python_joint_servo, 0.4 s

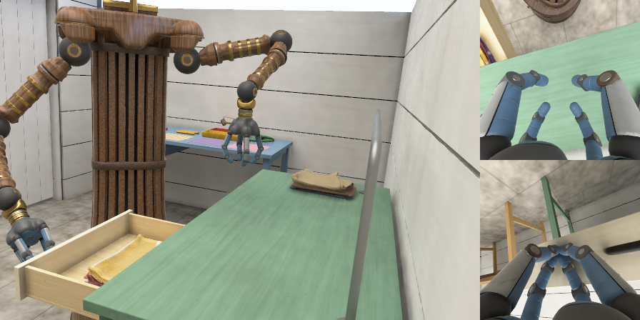R joints 91 46 -121 88 83 -18 -79, 652 -319 705, 66 46 -59, 14 70 70, 0, tips 0 -14 180, 12 -3 180, -1 5 176, -12 -4 180. L joints 77 107 -118 133 84 -57 42, 456 404 998, 0 -1 -100, -98 17 0, 70, tips 0 45 179, 45 0 179, 0 -45 179, -44 0 178. Torso joints 414. Base. Camera 1890 -167 1343, -91 36 -22, 35 93 7
right.servo_j([1.593, 0.800, -2.110, 1.533, 1.456, -0.321, -1.376])
right.gripper.move(0.000)
right.move_thumb(0.000, -0.014, 0.180)
right.move_index(0.012, -0.003, 0.180)
right.move_middle(-0.001, 0.005, 0.176)
right.move_ring(-0.012, -0.004, 0.180)
left.servo_j([1.351, 1.874, -2.066, 2.313, 1.469, -0.999, 0.738])
left.gripper.move(0.070)
left.move_thumb(0.000, 0.045, 0.179)
left.move_index(0.045, 0.000, 0.179)
left.move_middle(0.000, -0.045, 0.179)
left.move_ring(-0.044, 0.000, 0.178)
torso.move(0.414)
base.move(0.000, 0.000, 0.000)

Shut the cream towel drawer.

right.servo_j([1.540, 0.760, -2.078, 1.504, 1.438, -0.295, -1.372])
right.move_thumb(0.000, -0.009, 0.177)
right.move_index(0.006, -0.003, 0.176)
right.move_middle(-0.004, 0.006, 0.176)
right.move_ring(-0.006, -0.004, 0.176)
left.servo_j([1.352, 1.874, -2.066, 2.313, 1.470, -0.999, 0.738])
left.move_index(0.045, 0.000, 0.178)
left.move_ring(-0.045, 0.000, 0.178)
